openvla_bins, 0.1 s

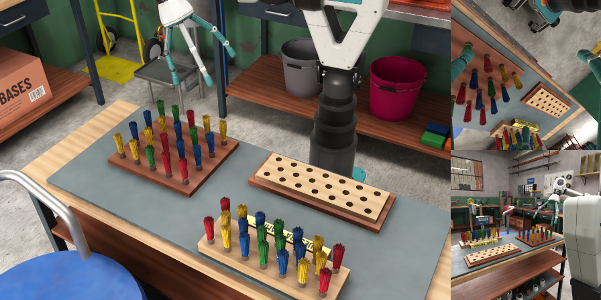R -51 -201 1220, 43 81 41, 84 -19 -51, 175, tips 0 -96 200, 83 48 200, -83 48 200. Base. Camera 1659, -6 -77 -63

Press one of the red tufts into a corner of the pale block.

131 129 126 128 120 129 255 128 128 128 128 128 128 128 128 128 128 128 128
